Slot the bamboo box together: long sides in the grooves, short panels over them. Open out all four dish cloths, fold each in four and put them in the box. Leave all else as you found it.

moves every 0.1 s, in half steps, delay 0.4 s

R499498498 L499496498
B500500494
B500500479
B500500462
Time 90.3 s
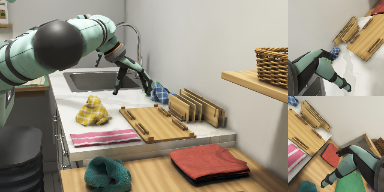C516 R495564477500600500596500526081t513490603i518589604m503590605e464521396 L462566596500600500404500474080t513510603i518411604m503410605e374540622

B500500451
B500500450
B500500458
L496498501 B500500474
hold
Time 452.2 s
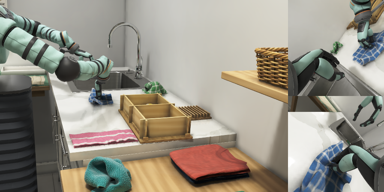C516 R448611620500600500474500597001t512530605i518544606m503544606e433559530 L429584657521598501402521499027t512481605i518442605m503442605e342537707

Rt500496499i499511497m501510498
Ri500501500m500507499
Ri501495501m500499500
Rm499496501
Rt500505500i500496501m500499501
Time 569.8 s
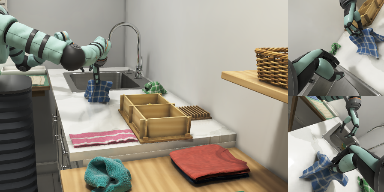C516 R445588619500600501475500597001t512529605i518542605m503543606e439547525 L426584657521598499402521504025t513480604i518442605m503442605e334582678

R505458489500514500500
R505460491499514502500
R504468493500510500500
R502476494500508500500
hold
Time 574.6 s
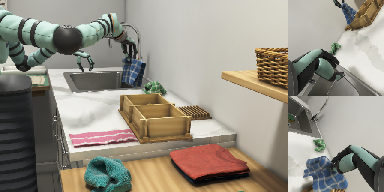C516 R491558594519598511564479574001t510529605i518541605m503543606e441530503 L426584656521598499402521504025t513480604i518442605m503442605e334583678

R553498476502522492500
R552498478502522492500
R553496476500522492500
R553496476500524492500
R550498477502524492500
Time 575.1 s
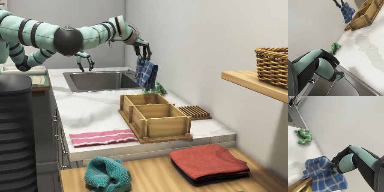C516 R506558587527596508577473558001t510529605i518541605m503543606e441531505 L426584656521598499402521504025t513480604i518442605m503442605e334583678

R551500475503522490500
R552500478502522492500
R548500479502520492500
R536508485502514494500
R521516492501510496500
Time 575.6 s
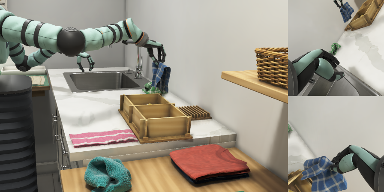C516 R522558580534594503586467540001t510529605i518541605m503543606e442532511 L426584656521598499402521504025t513480604i518442605m503442605e334583678

R510522495
R502526499
R502526501
R502526501
R500526500e500506508
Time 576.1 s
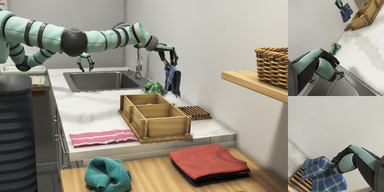C516 R533562575539592499589463527001t510529605i518541605m503543606e442534516 L426584656521598499402521504025t513480604i518442605m503442605e334583678

R499526502
R500520500
R500514500
R498506499
hold
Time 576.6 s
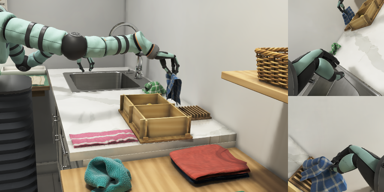C516 R534570576539592499589463527001t510529605i518541605m503543606e442537518 L426584656521598499402521504025t513480604i518442605m503442605e334583678

hold
hold
hold
hold
R496494499
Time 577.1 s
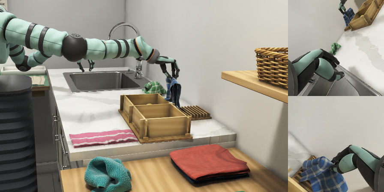C516 R534573576539592499589463527001t510529605i518541605m503543606e442538519 L426584656521598499402521504025t513480604i518442605m503442605e334583678

hold
hold
hold
hold
hold
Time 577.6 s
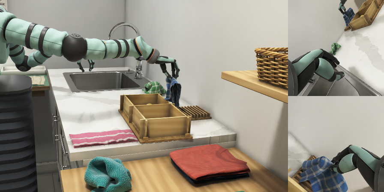C516 R534573576539592499589463527001t510529605i518541605m503543606e442538519 L426584656521598499402521504025t513480604i518442605m503442605e334583678

R494502498
R492506498
R490512497
R487516496
R483518495
R481516492
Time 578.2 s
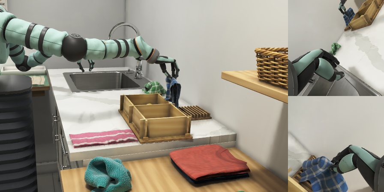C516 R534574576539592499589463527001t510529605i518541605m503543606e441539518 L426584656521598499402521504025t513480604i518442605m503442605e334583678

R478514491
R473512492
R473510492
R474510490
R474512490
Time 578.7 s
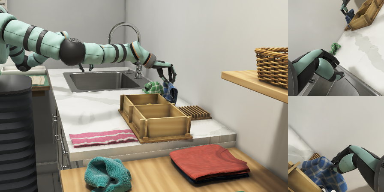C516 R530579574539592499589463527001t510529605i518541605m503543606e440542514 L426584656521598499402521504025t513480604i518442605m503442605e334583678

R475512493
R476514491
R476514491
R475516493e494506486
R475514493
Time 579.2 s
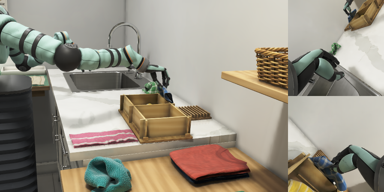C516 R523583572539592499589462527001t510529605i518541605m503543606e438546508 L426584656521598499402521504025t513480604i518442605m503442605e334583678

R476514491
R478514491
R477514493
R479514494499500502500
R479516494
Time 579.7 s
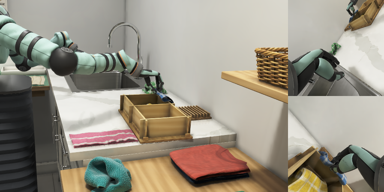C516 R517588570539592499589462527001t510529605i518541605m503543606e435549503 L426584656521598499402521504025t513480604i518442605m503442605e334582678

R481514494499500502500
R483514493499500504500
R483516493
R485512495499500502500
R488506497
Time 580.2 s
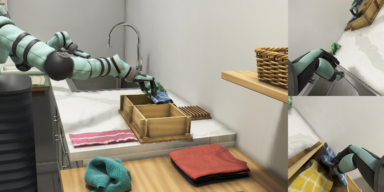C516 R511593569538592499589463527001t510529605i518541605m503543606e433552500 L426584656521598499402521504025t513480604i518442605m503442605e334582678

R492502498
hold
hold
hold
hold
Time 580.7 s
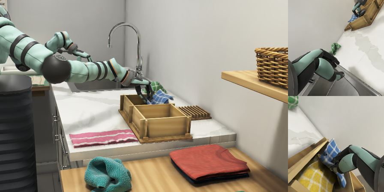C516 R508597568536593498590465528001t510529605i518541605m503543606e431554499 L426584656521598499402521504025t513480604i518442605m503442605e334582678

hold
hold
R498490499
R498484499
R496478499
R494472498
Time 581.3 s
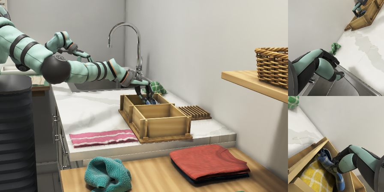C516 R508597568536593498590465528001t510529605i518541605m503543606e431554499 L426584656521598499402521504025t513480604i518442605m503442605e334582678

R494470498
R496470499
R500466500
R504462501e512478501
R506460502
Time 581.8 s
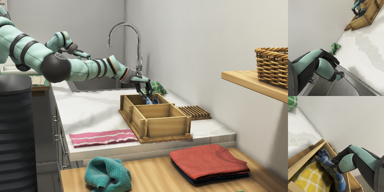C516 R507592568536593498590465528001t510529605i518541605m503543606e432552498 L426584656521598499402521504025t513480604i518442605m503442605e334582678

R506458502
R508456502
R506458502
R505458504
R507458504
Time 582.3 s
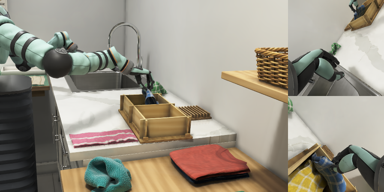C516 R508583568536593498590465528001t510529605i518541605m503543606e434547497 L426584656521598499402521504025t513480604i518442605m503442605e334583678

R510458503
R513460504
R519464506501500496500
R524468509502500494500
R530468511502500494500
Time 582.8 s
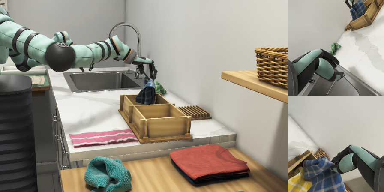C516 R511572569536593498590465528001t510529605i518541605m503543606e436542499 L426584656521598500402521504025t513480604i518442605m503442605e334583678

R530470511500500494500
R530474511502500492500
R531480509502500492500
R533490510502500494500e507488525
R534502512501498496500
